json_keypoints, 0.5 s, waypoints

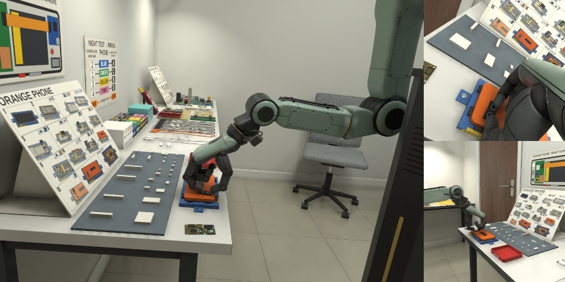R 239 390 28, -2 0 -100, 58 81 -1, 8, tips 23 37 131, 23 75 133, 8 52 89, -13 48 80. Base. Camera -387 771 376, 82 -50 -27, -50 -86 8
{"arm": {"points": [241.9, 390.5, 147.8, 231.3, 379.3, 28.0, 247.3, 401.6, 27.7], "thumb": [23.1, 37.1, 131.4], "index": [23.3, 75.1, 132.8], "middle": [8.0, 52.3, 89.3], "ring": [-13.5, 48.4, 79.8]}, "base": [0.0, 0.0, 0.000]}

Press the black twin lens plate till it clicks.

{"arm": {"points": [242.4, 392.5, 158.6, 229.3, 377.3, 39.0, 249.8, 405.8, 38.3], "thumb": [22.0, 34.1, 129.7], "index": [22.2, 82.6, 132.8], "middle": [8.0, 53.1, 89.5], "ring": [-13.5, 48.5, 79.7]}}
